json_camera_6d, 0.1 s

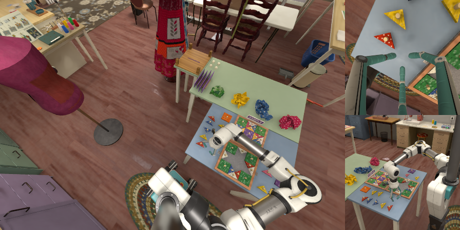R 284 254 965, 2 46 89, 90 39 -22, 38, tips 0 -26 199, 21 12 199, -22 12 200. Base. Camera 1040, -1 -46 -89
{"arm": {"position": [0.284, 0.254, 0.965], "rotation": [0.446, -0.799, 0.403, 0.895, 0.390, -0.216], "gripper": 0.038, "thumb": [0.000, -0.026, 0.199], "index": [0.021, 0.012, 0.199], "middle": [-0.022, 0.012, 0.200]}, "base": [0.000, 0.000, 0.000]}

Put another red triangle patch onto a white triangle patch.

{"arm": {"position": [0.242, 0.225, 0.991], "rotation": [0.445, -0.802, 0.398, 0.895, 0.392, -0.211], "gripper": 0.038, "thumb": [0.000, -0.025, 0.199], "index": [0.021, 0.012, 0.199], "middle": [-0.022, 0.013, 0.199]}, "base": [0.000, 0.000, 0.000]}
